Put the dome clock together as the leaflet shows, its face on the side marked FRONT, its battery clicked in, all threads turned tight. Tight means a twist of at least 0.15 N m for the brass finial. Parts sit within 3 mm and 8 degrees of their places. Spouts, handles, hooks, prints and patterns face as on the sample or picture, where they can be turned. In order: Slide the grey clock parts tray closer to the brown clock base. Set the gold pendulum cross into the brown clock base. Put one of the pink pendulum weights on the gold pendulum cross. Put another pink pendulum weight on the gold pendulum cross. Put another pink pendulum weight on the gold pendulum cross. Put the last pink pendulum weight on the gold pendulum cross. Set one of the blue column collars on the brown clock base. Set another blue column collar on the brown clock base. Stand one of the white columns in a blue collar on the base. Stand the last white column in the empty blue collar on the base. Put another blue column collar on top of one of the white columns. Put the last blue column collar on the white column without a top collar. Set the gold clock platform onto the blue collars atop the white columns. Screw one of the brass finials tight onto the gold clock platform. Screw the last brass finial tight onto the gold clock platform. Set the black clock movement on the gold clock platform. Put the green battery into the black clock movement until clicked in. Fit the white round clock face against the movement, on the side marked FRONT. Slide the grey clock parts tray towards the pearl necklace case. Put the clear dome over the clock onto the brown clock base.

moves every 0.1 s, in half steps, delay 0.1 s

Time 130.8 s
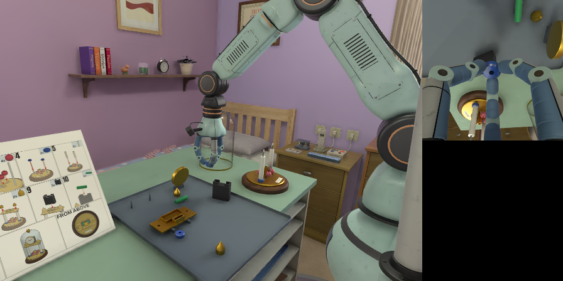C516 R501579450499600500475500597020t500481646i515509646m485509646e557462413

R585466552
R586466550
R588466551
R587468553
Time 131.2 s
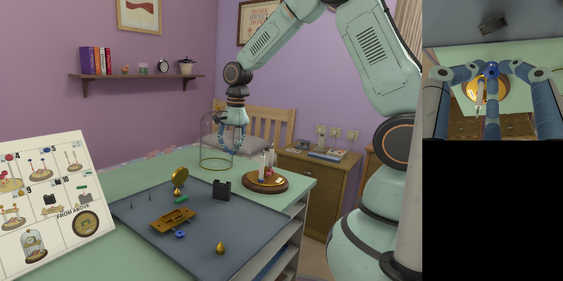C516 R520572461499600500476500597020t500481646i515509646m485509646e570456414

R587470553
R587472553
R584476550
R575484544501502496500
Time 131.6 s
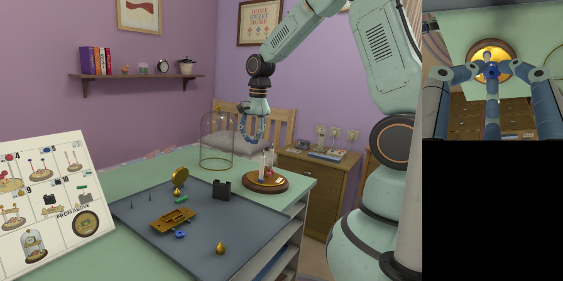C516 R539565473499600500476500597020t500481646i515509646m485509646e580452413

R555498532
R534510521
R516510511
hold
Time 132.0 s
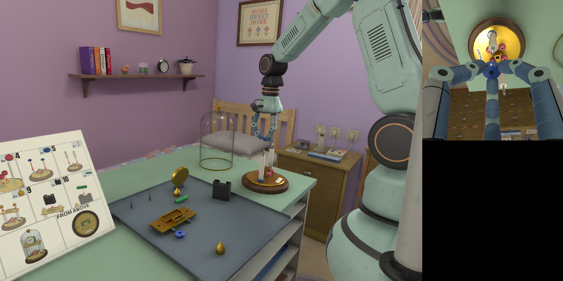C516 R550565479500600500476500597020t500481646i515509646m485509646e584452416

hold
hold
R495512495
R489526494498500502500
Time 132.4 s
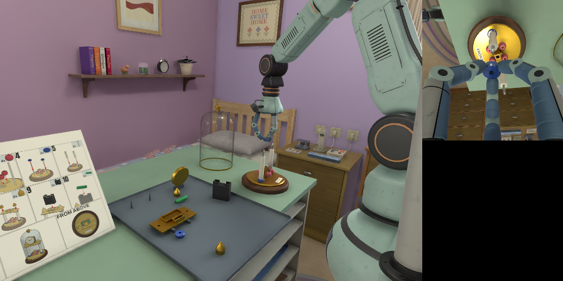C516 R550565479500600500476500597020t500481646i515509646m485509646e584452416

R489532494
R491532496
R496528497
R498524498
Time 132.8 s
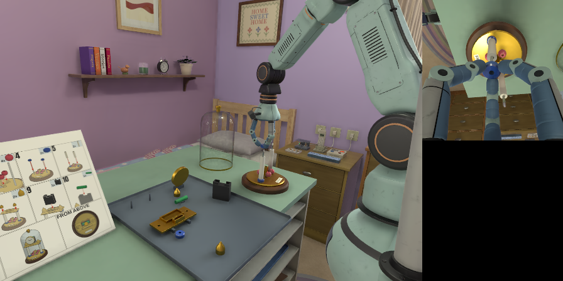C516 R548572478500600499476501597020t500481646i515509646m485509646e581454418

R500514500
hold
hold
hold
R500510500
